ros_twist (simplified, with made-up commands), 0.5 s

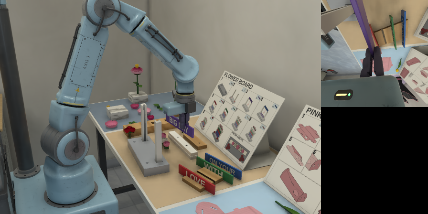R 462 -9 192, 1 -1 -100, 100 9 1, 5. Base. Camera -44 -934 663, 38 85 -36, 91 -41 -1

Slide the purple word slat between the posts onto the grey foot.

twist: {linear: {x: -0.099, y: 0.179, z: 0.113}, angular: {x: 0.00, y: 0.01, z: -0.27}}
gripper: {position: 0.000}
cmd_vel: {linear: {x: 0.000, y: 0.000}, angular: {z: 0.000}}
